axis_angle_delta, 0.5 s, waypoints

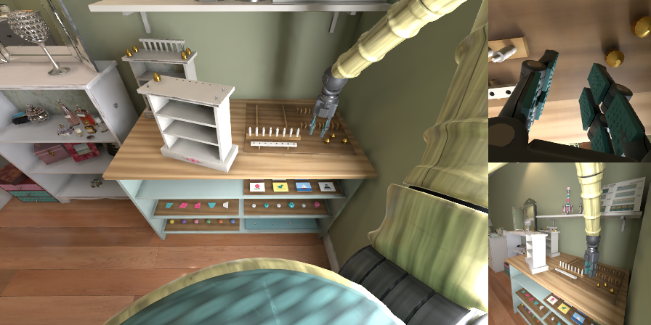R 625 -619 85, 0 0 -100, -77 -64 0, 37. Base. Camera 123 -34 614, 63 -28 -73, -42 -91 0

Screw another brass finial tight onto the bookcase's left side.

position: -2.7 -5.5 0.1; rotation: 0.95 -0.29 0.08 0.2
base: 0.0 0.0 0.0
